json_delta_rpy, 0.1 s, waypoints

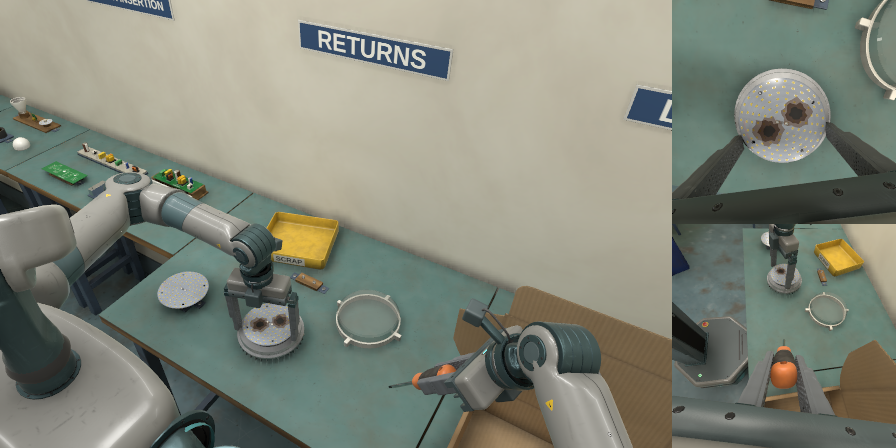R 421 -349 272, 15 55 -82, 97 -26 0, 32. L 485 76 50, 0 0 -100, 33 -94 0, 128. Base. Camera -49 -470 968, 65 42 -63, 54 -84 -1

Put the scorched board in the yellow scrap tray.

{"right": {"position": {"x": 0.1, "y": 0.4, "z": 0.1}, "rotation": {"roll": -0.1, "pitch": -0.4, "yaw": 0.4}, "grip": 0.00}, "left": {"position": {"x": 0.0, "y": -0.1, "z": 0.2}, "rotation": {"roll": -0.3, "pitch": -0.2, "yaw": -0.4}, "grip": 0.95}, "base": {"forward": -0.4, "left": -0.5, "turn_left": 0.0}}
